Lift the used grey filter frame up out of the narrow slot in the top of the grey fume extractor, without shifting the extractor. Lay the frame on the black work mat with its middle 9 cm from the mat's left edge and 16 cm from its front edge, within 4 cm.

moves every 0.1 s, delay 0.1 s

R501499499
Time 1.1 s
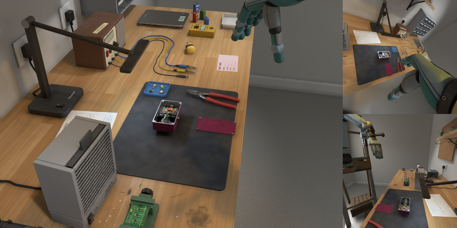C536 R541579413500600500448500586096t515488623i521606624m504606625r487607622l472604602e634487350

R496499498500499500500t500503501i500497501m500496500r500496500l500497501
R490500495500497500500t500507501i500493501m500493500r500493500l500495503
R477501491500493500500t500510501i500490501m500490500r500490500l500493504
R465502486500490500500t500511500i500489500m500489500r500490500l500494503
R452504482500487500500t500511500i500490500m500489500r500489500l501494503
R444508479500486500500t500511500i500490500m500489500r500489500l501494503
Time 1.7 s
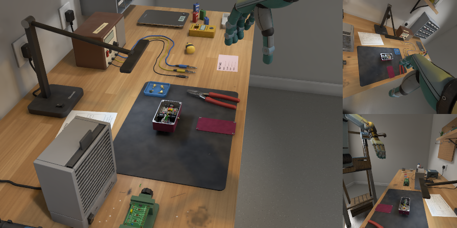C536 R533580410500600500442500581079t515500624i521593625m504594625r488595622l472596606e628489352

R438511477500485500500t500511500i500489500m500489500r500489500l500492503
R436513476500485501500t500511500i500489500m500489500r500489500l500491502
R436515476500485501500t500511500i500489500m500488500r500489500l500491501
R436517476500486501500t500510500i500489500m500488500r500489500l500492499
R436519476500486501500t500509500i500493500m500489500r500489500
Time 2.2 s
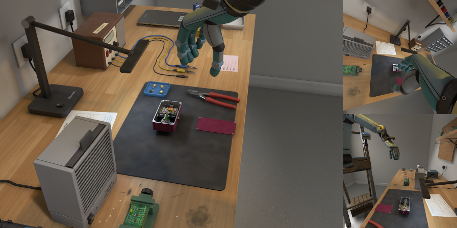C536 R506585401501600500425500567046t515516624i521577626m504577625r488578622l473582611e610497358

R437520476500487501500t500508500i500495500m500495500r500495500l499495499
R438521477500487501500t500502500i500496500m500497500r500496500l500496500
R438522476500486501500t500503500l500495500
R439523477500486501500t500503499i500497499m500498499l500494500
R441523477500486501500t501510498i500494499m500496499l500496500
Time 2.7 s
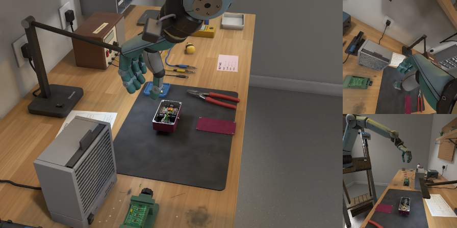C536 R479594392500600500414500550030t515524624i521569626m504569625r488569622l473574609e591512364

R447522480500487501500t500499500i500499500m500499500l500499500
R454521483500488500500t500503500i500498500m500499500l500499500
R465517487500489501500t499496501i500503500m500502500
R475512490500491501500i500502500m500502500
R485506494500494501500
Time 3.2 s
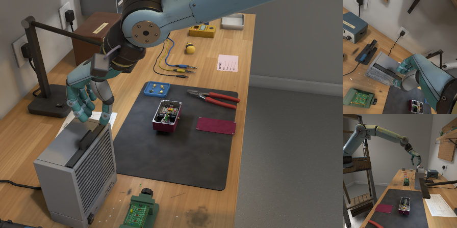C536 R459604385501600500406501534025t515527624i521567625m504567625r488569622l472571609e577529368

R493503497
hold
hold
hold
hold
hold
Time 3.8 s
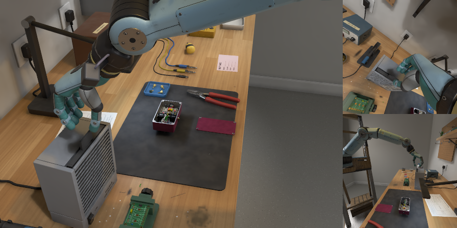C536 R456605384500600500405500530028t515526624i521568625m504569625r488569622l472571609e575531369

R502497499
R503496499
hold
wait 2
R501506500t500501500m500499500r500498500l500498500
R502513500t500505500i500496500m500496500r500495500l500495500
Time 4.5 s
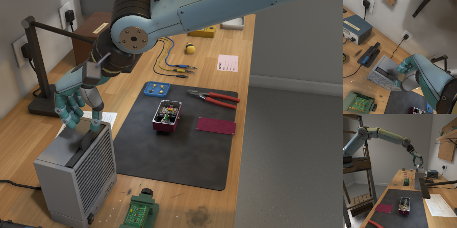C536 R456604384500600500405500530028t515526624i521568625m504569625r488569622l472571609e576531369

R502519500r500495500l500495500
R502520500m500496500r500495500l500495500
R501517500t500504500i500496500m500496500r500495500l500494500
R501512500i500496500m500496500r500495500l500495500
R501506500t500503500i500496500m500496500r500495500l500494500
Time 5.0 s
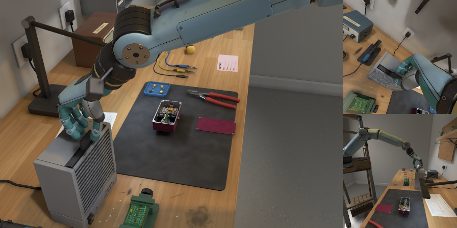C536 R456612384500600500405500530016t515531624i521563625m504563625r488561622l472563609e574533369

Rt500504500i500496500m500496500r500495500l500494500
R501500499t500504500i500496500m500496500r500495500l501494500
Rt500504500i500496500m500496500r500494500l501494500
Rt500504500i500496500m500496500r500495500
Rt500504500i500496500m500496500
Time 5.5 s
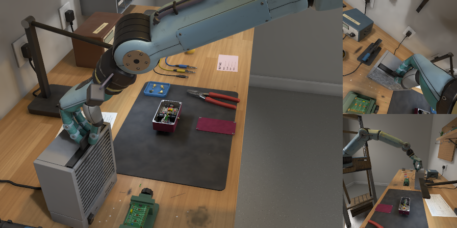C536 R456614384500600500405500530005t515537624i521557625m504557625r488553622l473554609e574533369

Rt500504500i500495500m500496500
Rt500499500i500501500m500498500
R501496500t500505498i500498499m500500499r500499500l500499500
R501491500t501510496i500496498m500499499
R501481500t501514496i500494498
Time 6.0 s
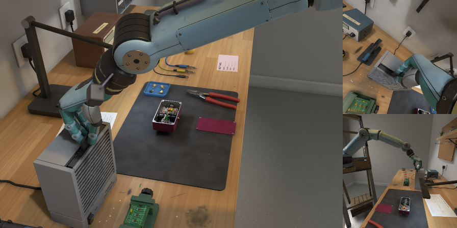C536 R456613384500600500405500530002t515538624i521555626m504555625r488551622l473552609e574533369

R501470499t501511497m500497499e506493503
R502460499t501510497i499493498
R502450500i499493497m500496498
R502444500
R501440499
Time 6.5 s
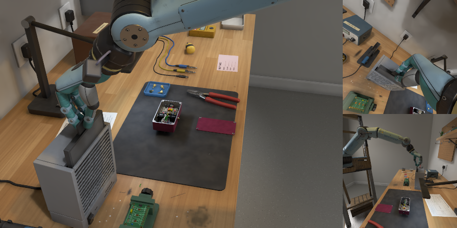C536 R456599384500600500405500530001t515539624i521555626m504555625r488550622l473552609e577529369

R501442499
R501445499
R501455499
R501465500
R501477500
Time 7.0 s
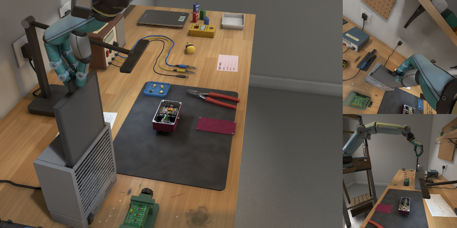C536 R456577384500600500405500530001t515539624i521555625m504555625r488550622l473552609e578527367

R502487500
hold
hold
R501498499
hold
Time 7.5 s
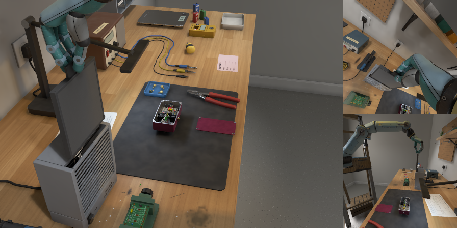C536 R456573384500600500405500530001t515539624i521555625m504555625r488550622l473552609e578527367

R502499500
R507498503
R513498508
R523498517
R532500525500500501500
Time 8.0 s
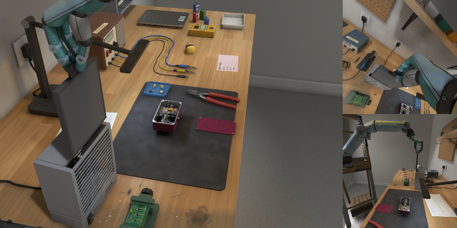C536 R458573386500600500405500530001t515539624i521555625m504555625r488550622l473552609e582523369

R540504535501499502500
R545508541501498504500
R544516545501498505500
R542524546502498507500
R536533544502498509500
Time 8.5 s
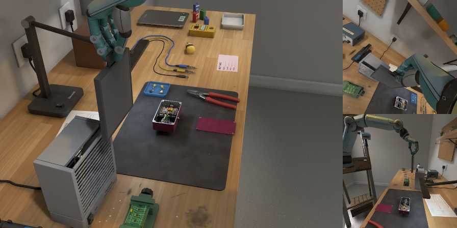C536 R475577402495600501404495529001t515540624i521555625m504555625r488550622l473552609e599512378

R532541542503497511500
R527548537503497513500
R524554530504496515500
R521559524504496517500
R520562518504497519500
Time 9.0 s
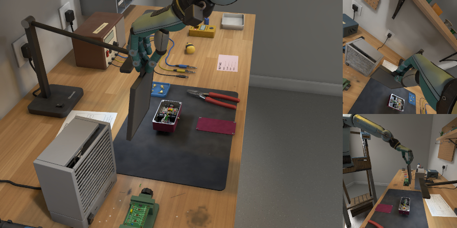C536 R486596418478597506406477523001t515540624i521555625m504555625r488550622l473552609e608512389

R521562511504497520500e494519521
R522560506504497522500e490524521
R523555501504497522500e488529524
R524549499504498522500e490534529
R526539496504499521500e493534529
